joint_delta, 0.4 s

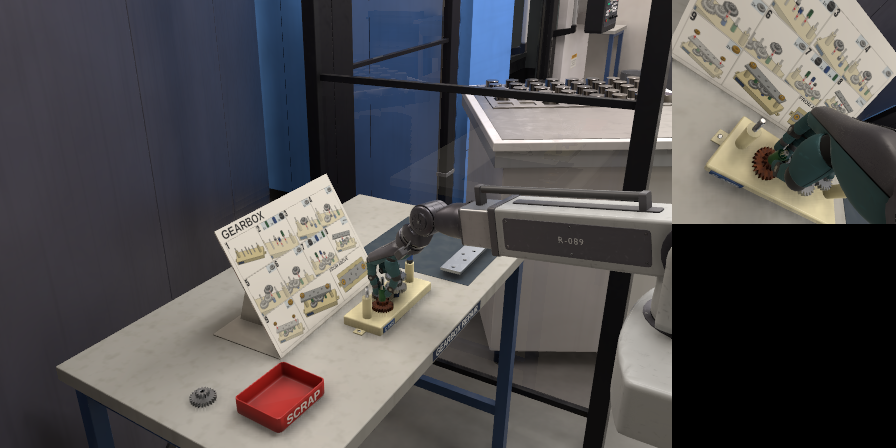R joints 11 79 53 6 -42 -9, 675 -90 70, 0 0 -100, 100 -8 0, 10, tips 15 35 122, 23 60 122, 6 58 122, -8 29 69, -17 31 61. Torso joints 711. Base. Camera 22 999 778, 53 -75 -39, -82 -57 -3

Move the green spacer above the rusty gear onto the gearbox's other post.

R500540494496460506490t501506498i500498500m500500500r500500499l501500500
